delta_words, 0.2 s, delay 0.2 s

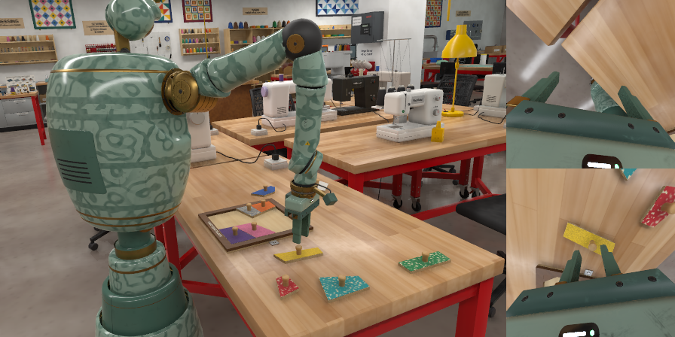R 103 482 945, -6 100 4, -55 0 -83, 36. L -442 412 1685, 0 100 1, 86 0 -51, 110. Base. Camera 547, -1 29 96, 100 5 0

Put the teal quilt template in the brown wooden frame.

R right 33 near 68 tipnear 1 cw 12 tipright 2 L right 0 B500500500
